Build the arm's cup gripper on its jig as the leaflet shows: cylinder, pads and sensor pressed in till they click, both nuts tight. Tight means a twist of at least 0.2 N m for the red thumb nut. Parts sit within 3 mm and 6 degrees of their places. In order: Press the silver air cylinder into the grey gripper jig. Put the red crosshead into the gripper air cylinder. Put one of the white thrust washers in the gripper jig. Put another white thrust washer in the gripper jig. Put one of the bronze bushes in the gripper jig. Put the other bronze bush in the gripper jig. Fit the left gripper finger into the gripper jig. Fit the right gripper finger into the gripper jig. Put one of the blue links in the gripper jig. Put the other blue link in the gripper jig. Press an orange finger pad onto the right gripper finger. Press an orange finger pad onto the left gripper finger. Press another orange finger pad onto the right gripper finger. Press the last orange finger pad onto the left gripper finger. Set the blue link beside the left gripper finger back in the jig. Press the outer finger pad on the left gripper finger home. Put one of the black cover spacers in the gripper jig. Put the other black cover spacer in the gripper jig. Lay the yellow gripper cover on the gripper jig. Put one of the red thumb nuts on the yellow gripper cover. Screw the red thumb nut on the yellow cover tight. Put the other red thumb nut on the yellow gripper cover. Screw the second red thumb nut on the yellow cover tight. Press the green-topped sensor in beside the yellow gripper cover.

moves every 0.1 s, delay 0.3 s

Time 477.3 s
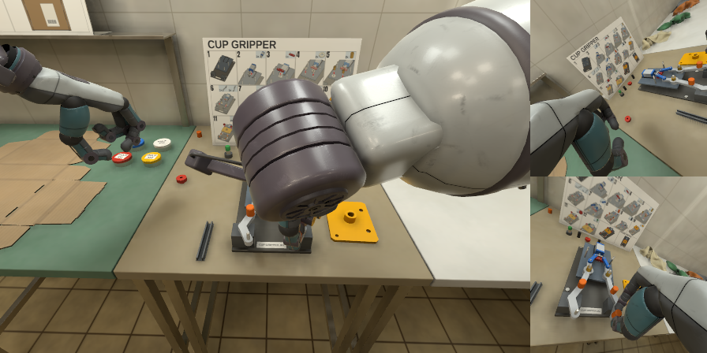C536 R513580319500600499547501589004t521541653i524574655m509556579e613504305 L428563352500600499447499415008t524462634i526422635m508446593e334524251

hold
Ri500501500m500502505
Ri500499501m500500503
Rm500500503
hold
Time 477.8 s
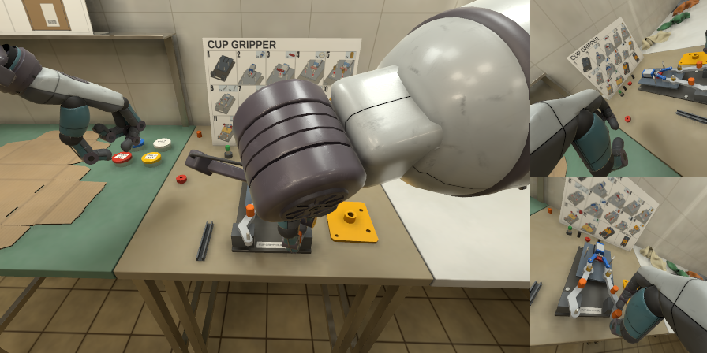C536 R513580319500600499547501589011t521536653i523582654m509554588e613504305 L428563352500600499447499415008t524462634i526422635m508446593e334524251

Ri500499500m499500502
hold
Lt500504505i499495507
Ri500499499 Lt500516515i496479517
Lt502536519i496461517
Ri500499500 Lt498542513i497462509
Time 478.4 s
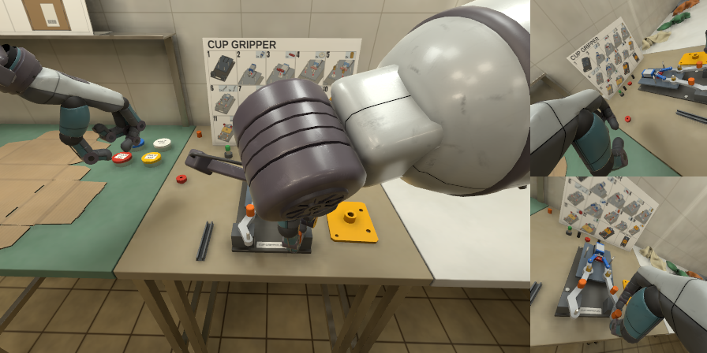C536 R513580319500600499547501588011t521536653i523581655m508555593e613504305 L428563352500600499447499415008t524462634i526421636m508446593e334524251

Lt499531504i500473500
Lt497516498
Lt498507498
hold
R500499500 L500500501t499497501i499502501
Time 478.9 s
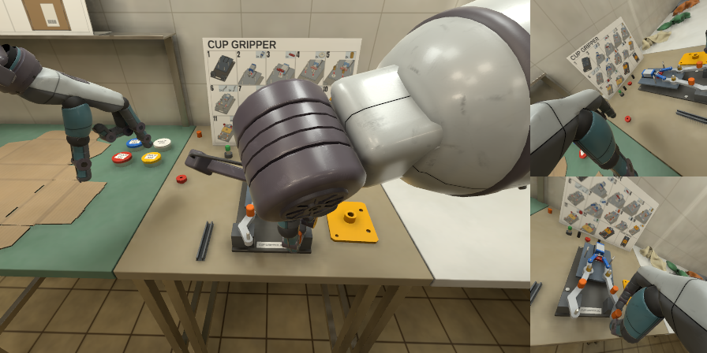C536 R513580319500600499547501589011t521536653i523579655m508555593e613504305 L428563352500600499447499415080t523509653i522373654m508446593e334524251

R500492500 L501502507t500493501i500505501
R502484502500499500500 L502503514t500490501i500508501
R510477508500493500500 L503505521500499500500t500490500i500509501
R518476515500486500500 L504506525t500490500i500509500
R529484522500479500500e552508461 L505506527t500489500i500510500e510499520
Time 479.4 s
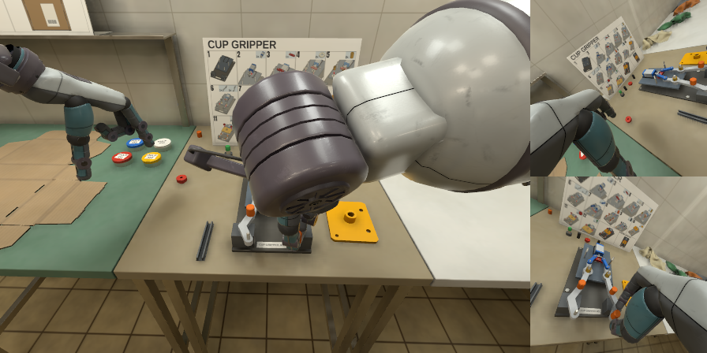C536 R514578319500600499546501589011t521536653i523579655m508555593e613504305 L428563354500600499447499415077t522508653i522376654m508446593e334524252

R535494527500475501500e560521453 L505505527501499500500t500489500i500510500
R538499530501473501500e561527448 L504506527t500489500i500510500
R538500530501472501500 L504506528t500489500i500510500
R538500530501471501500 L503506527500499501500t500490500i500510500
R537501530501472501500 L503507527t500490500i500511500
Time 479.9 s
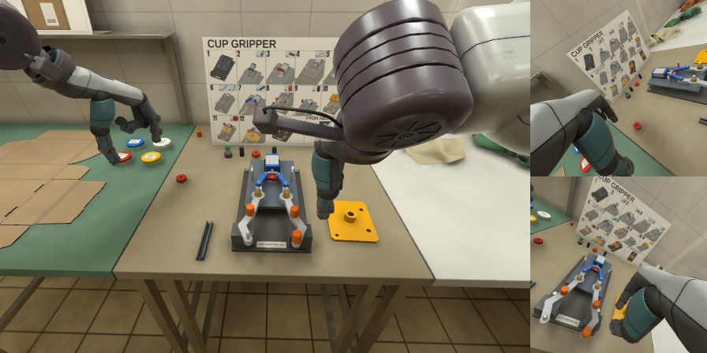C536 R526570329501600498515502599011t521536653i523579655m508555593e633505289 L430566368500600499449499414052t522491653i522392655m508446593e338521261

R535501528501475502500 L504506527501499500500t500491500i500511500
R530501524500478502500e519513472 L504506527t500491500i501511500e512501518
R522500518500483501500e511508482 L503506527501499500500t500491500i501511500e512501519
R514500512501489501500e506506490 L503506528t500492500i501505500e513501519
R507501506 L503506528501499500500t500497500i500504500
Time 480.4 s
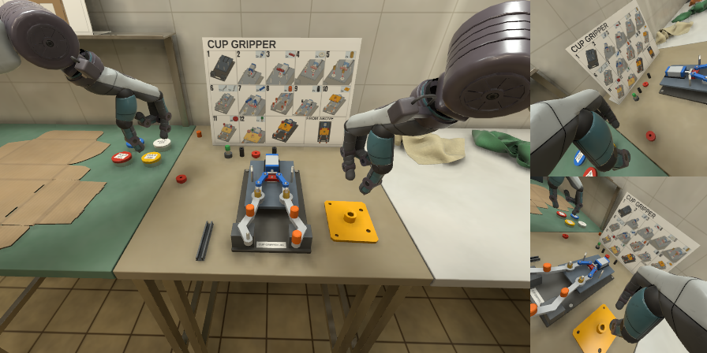C536 R547570345500600498462502592011t521536653i523579655m508555593e656520263 L432570384499600499450499414026t522474653i522410655m508446593e346520275

R502501502500499500500 L504506527t500501500i500501500
L504506526501499500500t500495499i500507499m500500499
R500500500 L504506527t500499500i500501500m500500501
L504506527500499500500t500496499i500503499m501500500
L504506527t500501500i500498500m500500501e516503519
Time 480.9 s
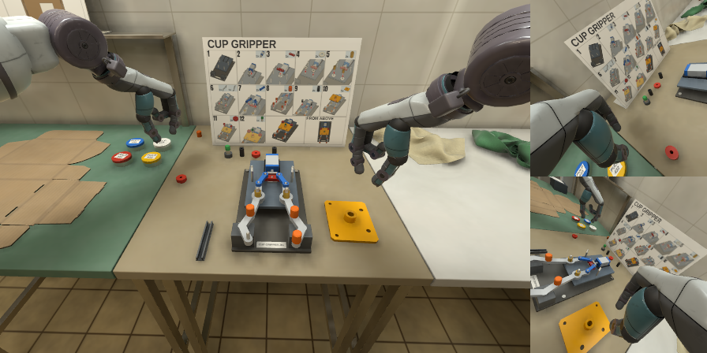C536 R550570349500600499453501588011t521536653i523579655m508555593e658522261 L434573397499600499451499413017t521468653i523417655m508446593e352519283

L504506527501499500500e515504517
L503506527501499500500e516505518
L503505527
L504506527501499501500
L504506527
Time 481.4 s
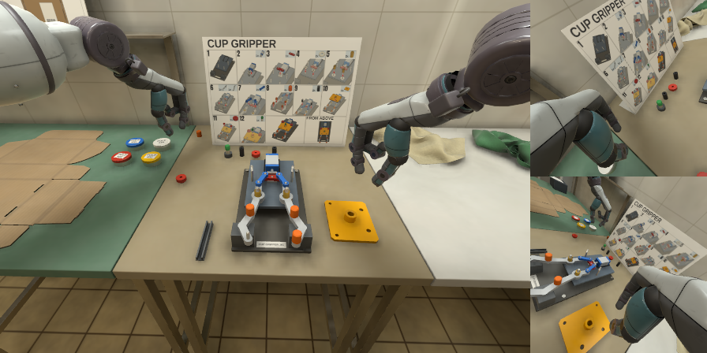C536 R551570348500600499453501588011t521536653i523579655m508555593e658522260 L436576412500600499452499412013t522466653i523419654m508446593e361520293

L504507527501499500500
L504506527
L504505527501499500500
L504506526
L504506525501499500500
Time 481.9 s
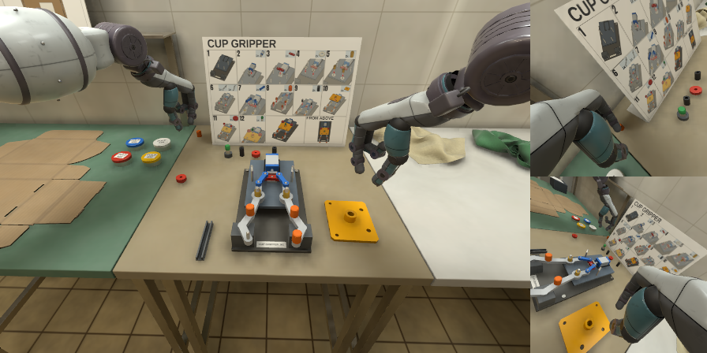C536 R551570348500600499453501588011t521536653i523579655m508555593e658522261 L438579427499600499453499411014t522466653i523418654m508446593e371522303

L503505522
L502504517501499501500e516506511
L501502509e509505507
L501500503
L499500500
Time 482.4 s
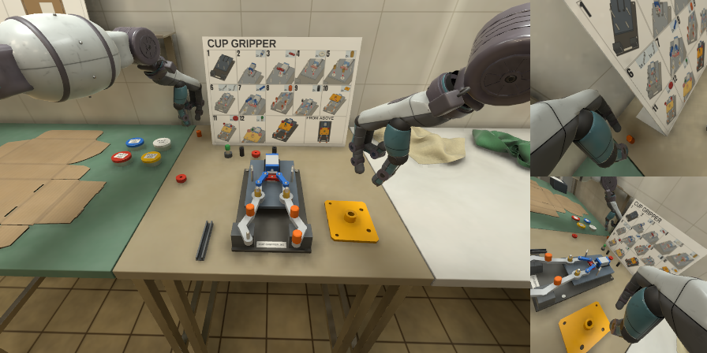C536 R551570348500600499453501588011t521536653i523579655m508555593e658522260 L440582440500600499455499411014t522466653i523418654m508446593e383524312

hold
L500501500
L503507499
L505514498
L506518497
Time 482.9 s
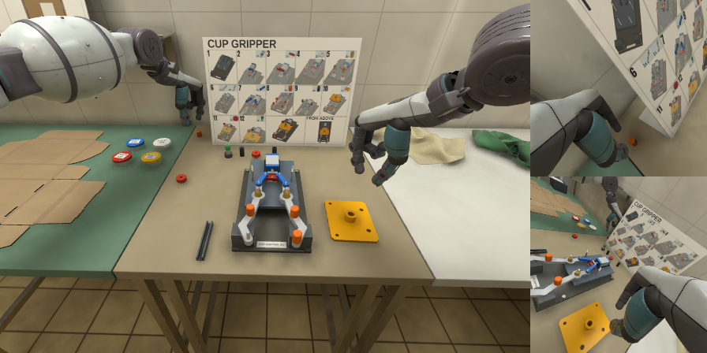C536 R551570349500600499453501588011t521536653i523579655m508555593e658522261 L440583441499600500455500411014t522466653i523418654m508446593e385526314

L505519497
L503517499
L501514500
L500507500
hold
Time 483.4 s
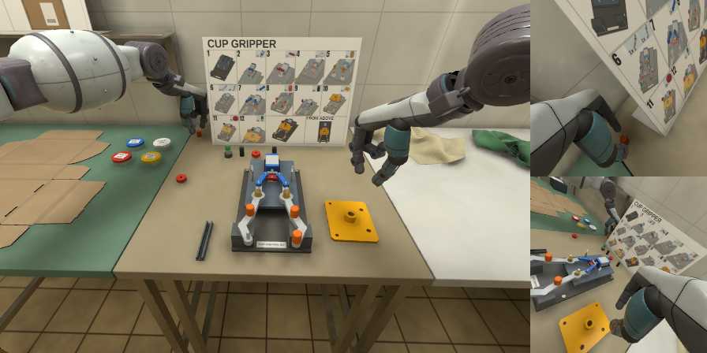C536 R551570349500600499453501588011t521536653i523579655m508555593e658522261 L443590440499600500455499411014t522466653i523418654m508446593e385528314

hold
Lt500497500i500501500
Lt500496500i500502500
Lt500496500
Lt500497500i500503500
Lt500497500
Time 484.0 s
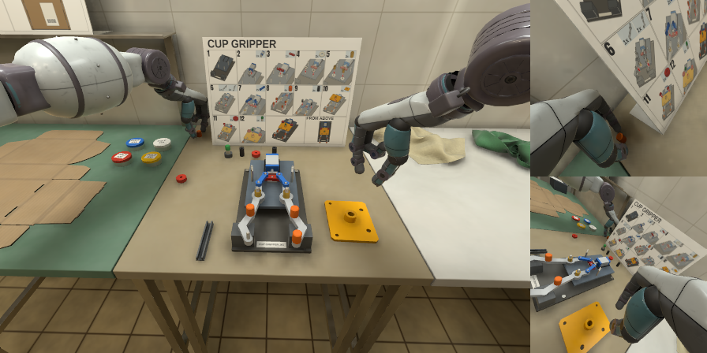C536 R551570349500600499453501588011t521536653i523579655m508555593e658522261 L443593440499600500455500411013t522466653i523419654m508446593e385530314

Lt499497500i500503500
Lt499497500i500503500
Lt500497500
Lt500497500i500503500
Lt500501500i500501500
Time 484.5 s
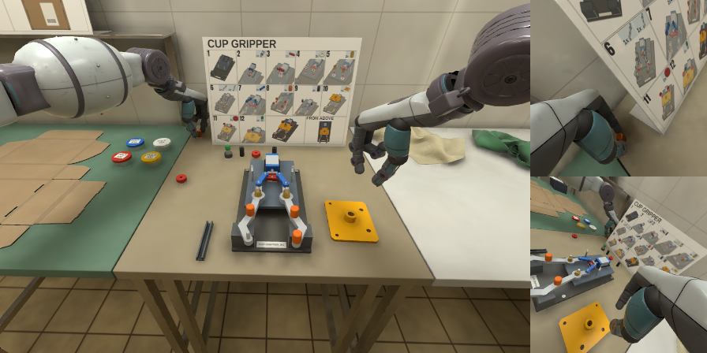C536 R551570349500600499453501588011t521536653i523579655m508555593e658522261 L443593440499600500455500411006t522460653i523422654m508446593e385530314

Lt500498499i500502499m500500499
Lt501494498i501505498m500500496
Lt501491498i501507498
Lm500500496
Lm500500496
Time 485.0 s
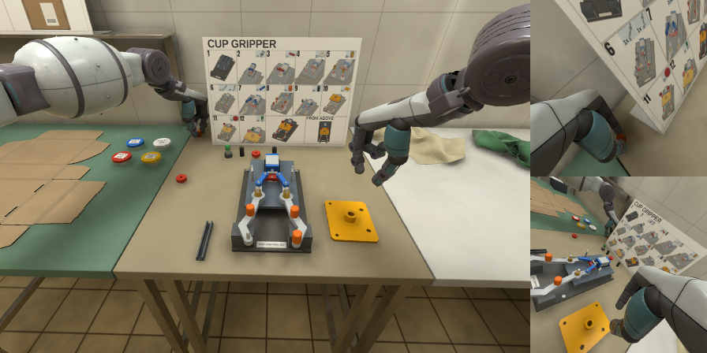C536 R551570349500600499453501588011t521536653i523579655m508555593e658522261 L443593440499600500455500411003t521459653i524425654m508446593e385530314

Li501507498m500500496
Lm500500496
Lm500500496
hold
L500499500m500500496
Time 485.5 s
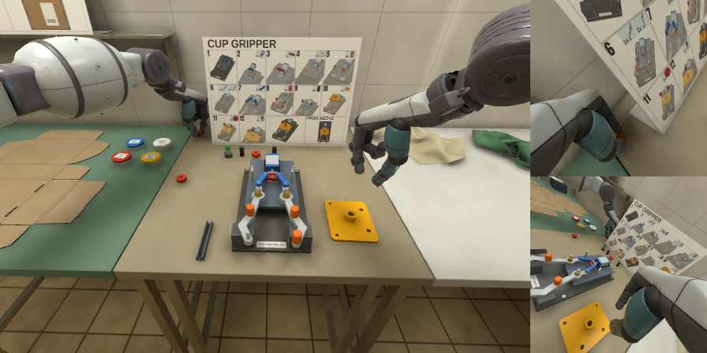C536 R551570349500600499453501588011t521536653i523579655m508555593e658522261 L443593440499600500455500411001t521457653i524425654m509445586e385530314

L500495500
L500491500
L500488500m500499498
L500485499
L500481498
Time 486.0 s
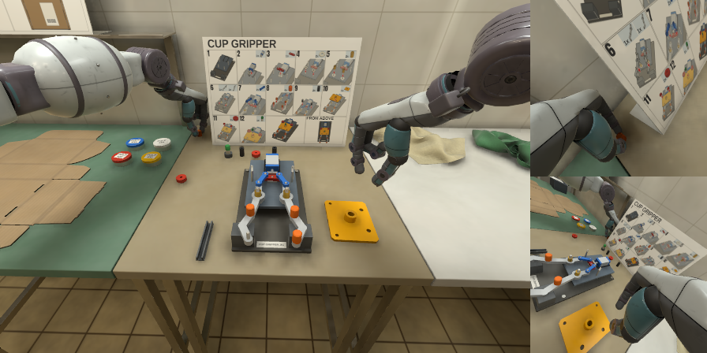C536 R551570349500600499453501588011t521536653i523579655m508555593e658522260 L443592440499600500455500411001t521457653i524425654m509445581e385529314

L499476491
L499468480
L500465469e475482480
L501467460e471483476
L505475455e471486475
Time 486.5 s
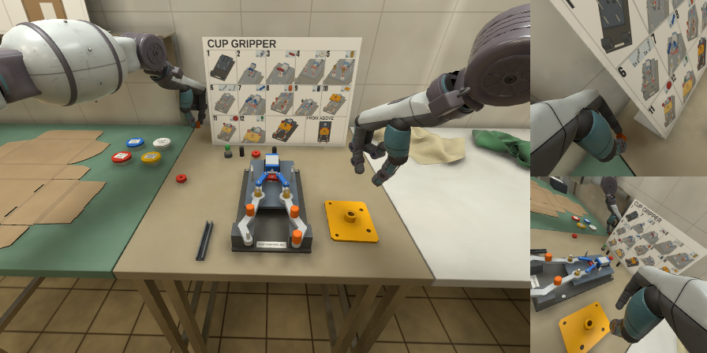C536 R551570348500600499453501588011t521536653i523579655m508555593e658522260 L443583438499600500455500411002t521457653i524425654m509444579e383524312

L512484452499501500500e473489475
L518493451
L522495451499501500500
L523499450499502500500
L524500451e486497485
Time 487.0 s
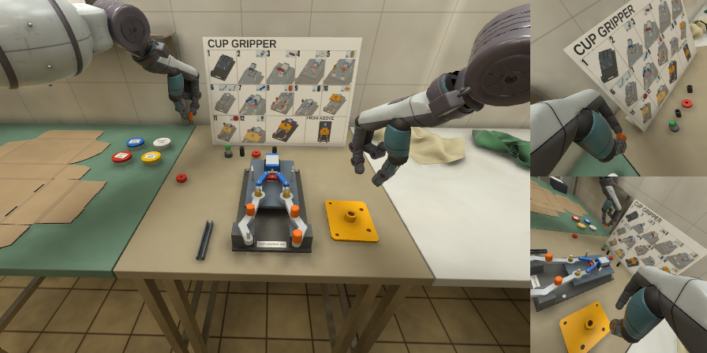C536 R551570348500600499453501588011t521536653i523579655m508555593e658522261 L445568417499600501455500411002t521457653i524425654m509444579e369516300

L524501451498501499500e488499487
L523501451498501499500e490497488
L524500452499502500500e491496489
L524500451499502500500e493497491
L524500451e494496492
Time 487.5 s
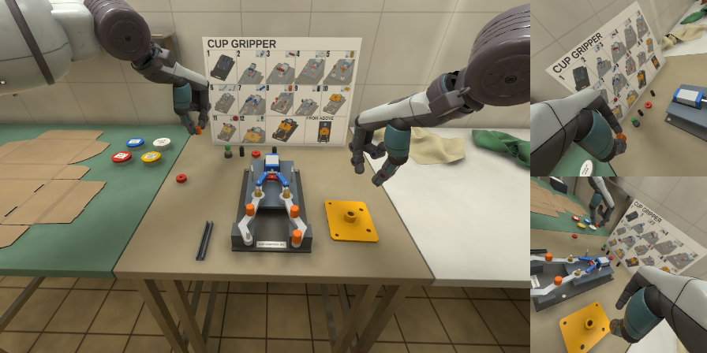C536 R551570348500600499453501588011t521536653i523579655m508555593e658522261 L457567391499600501453501412002t521457653i524425654m509444579e360512290

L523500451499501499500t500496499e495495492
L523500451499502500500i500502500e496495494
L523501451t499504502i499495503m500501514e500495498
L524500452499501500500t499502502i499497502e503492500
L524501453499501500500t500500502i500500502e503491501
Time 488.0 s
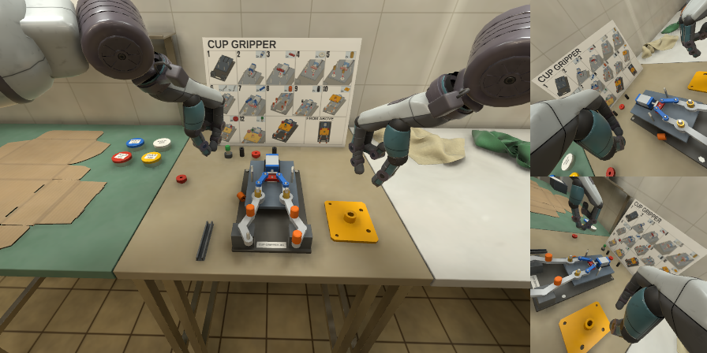C536 R551570349500600499453501588011t521536653i523579655m508555593e658522261 L470567365500600501451501413000t522450651i525431652m509444579e356510285

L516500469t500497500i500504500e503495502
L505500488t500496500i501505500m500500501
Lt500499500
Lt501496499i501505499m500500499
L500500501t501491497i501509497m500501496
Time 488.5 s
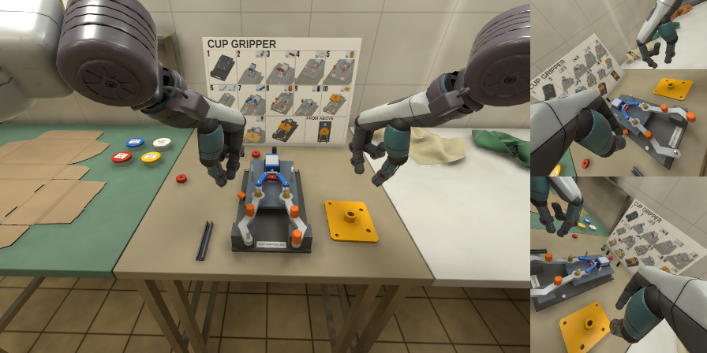C536 R551570349500600499453501588011t521536653i523579655m508555593e658522261 L481567341499600502450501414000t521451653i524430655m509445592e356507285

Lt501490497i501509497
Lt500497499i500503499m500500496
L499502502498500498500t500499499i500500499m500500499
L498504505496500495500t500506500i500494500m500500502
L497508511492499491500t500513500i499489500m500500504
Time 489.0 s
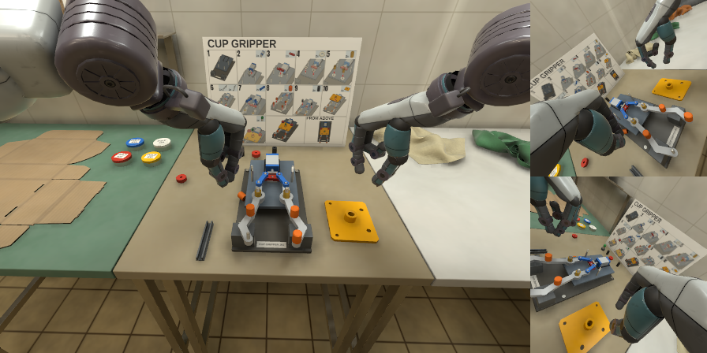C536 R551570349500600499453501588011t521536653i523579655m508555593e658522261 L481567341499600501449500414000t521449653i525433655m509446589e357507285

L496512516488499487500t500514500i499489500m500499504
L495516520484499484500t500509500i499493500
L495518523482498482500m500500501
L495519524481498480500e493534501
L495520524481498480500
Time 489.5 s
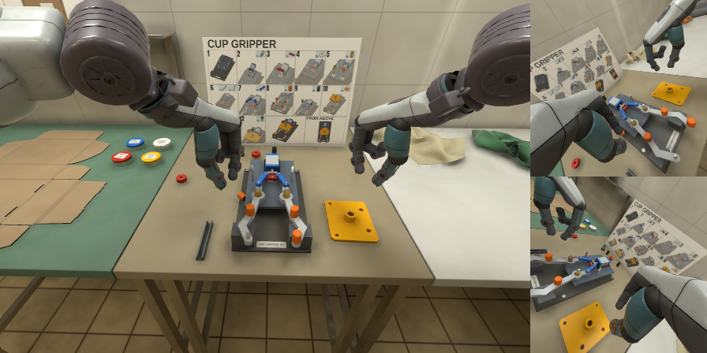C536 R551570349500600499453501588011t521536653i523579655m508555593e658522261 L480570344511599489450496414005t521460653i524423655m509446592e354512283

L494521525481498480500
L494522524481498480500
L495521522481498481500e505528509
L496519519483498483500e507524510
L498514515487498487500e506523508
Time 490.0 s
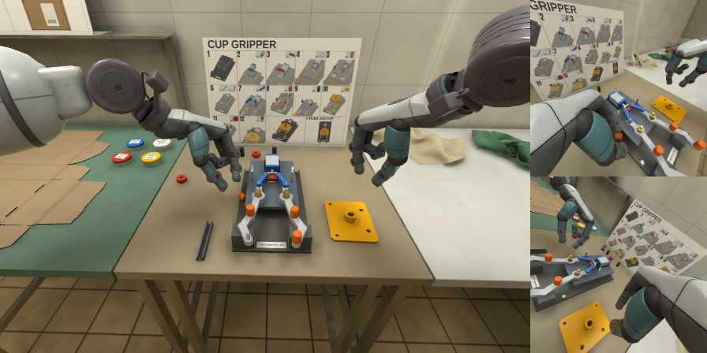C536 R551570349500600499453501588011t521536653i523579655m508555593e658522261 L479580355543580458449483416010t521464653i524421655m509446593e352529285

L498510510491498491500
L499506505495499495500
L500502502
hold
L500500500500500500500
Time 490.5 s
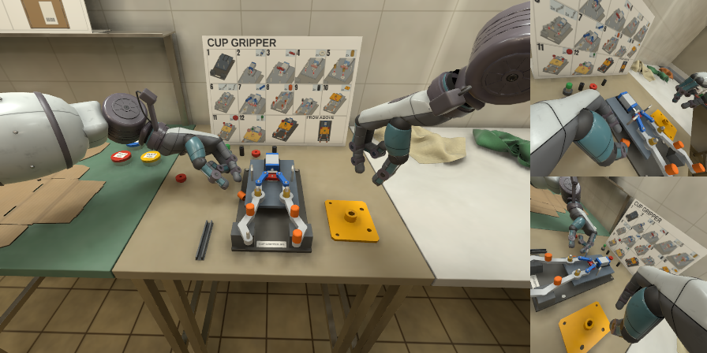C536 R551569348500600499453501588011t521536653i523579655m508555593e658522260 L478587363563551441446475420010t521464653i524421655m509446593e355541289

hold
L502503498
L505507495
L507510493
L508510493
L507509493
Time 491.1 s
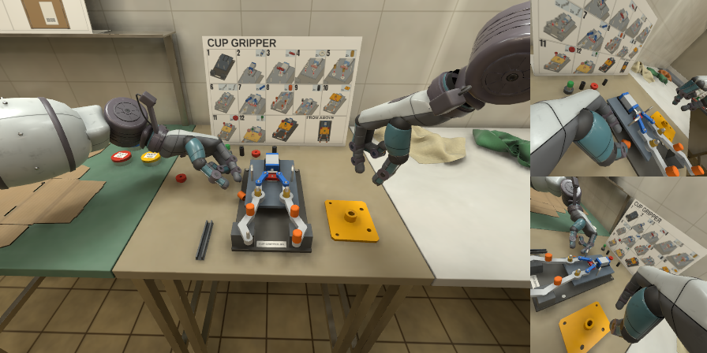C536 R551569348500600499453501588011t521536653i523579655m508555593e658522260 L479587364564549441446474420010t521464653i524421655m509446593e355542289

L506506494e501498501
L506504495e501494501
L506505494e501493501
L504505495i499498501e501496501
L502505498i498496501e501499501
